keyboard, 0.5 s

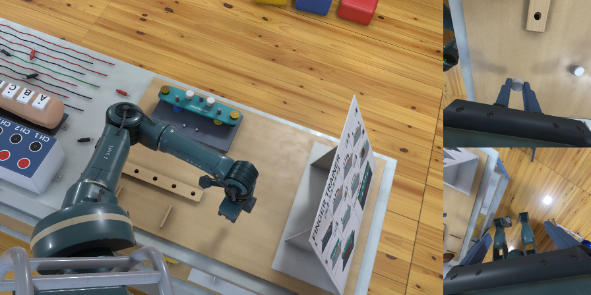R 174 890 64, 0 100 0, 31 0 -95, 110. L 109 1146 464, 1 100 0, 49 -1 87, 24. Base. Camera 1217, 6 87 50, 100 -7 0

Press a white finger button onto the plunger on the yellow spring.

L> a16 r27 w120 i1 e3 x24
